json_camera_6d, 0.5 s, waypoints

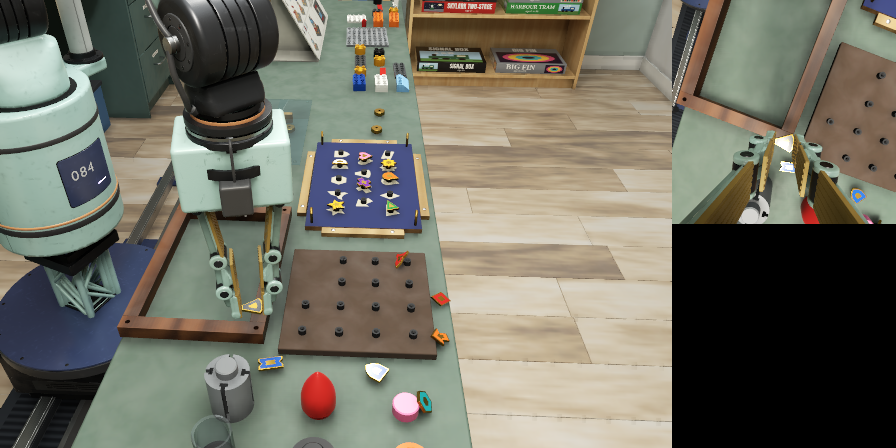R -110 92 731, 0 80 60, 99 -10 13, 26. Base. Camera 589, 0 -80 -60
{"arm": {"position": [-0.110, 0.092, 0.731], "rotation": [-0.166, -0.593, 0.788, 0.986, -0.098, 0.134], "gripper": 0.026}, "base": [0.000, 0.000, 0.000]}

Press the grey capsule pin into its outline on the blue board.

{"arm": {"position": [-0.042, -0.018, 0.866], "rotation": [-0.084, -0.596, 0.798, 0.996, -0.047, 0.070], "gripper": 0.000}, "base": [0.000, 0.000, 0.000]}
